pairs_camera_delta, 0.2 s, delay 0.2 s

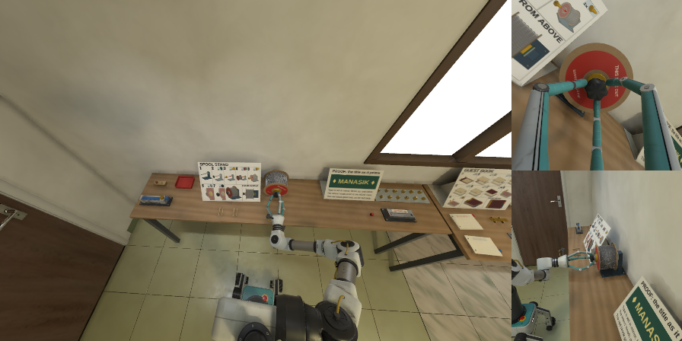R 141 169 1142, 5 -79 61, 95 -14 -27, 44, tips 0 -29 199, 24 14 200, -24 14 200. Base. Camera 1905, 0 -61 -79

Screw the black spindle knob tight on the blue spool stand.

position x=+0 y=+0 z=+0 rotation rx=+1.4 ry=-22.9 rz=+17.6 grip=-20 thumb thumb_x=+0 thumb_y=+30 thumb_z=-9 index index_x=-36 index_y=-20 index_z=-14 middle middle_x=+36 middle_y=-21 middle_z=-15
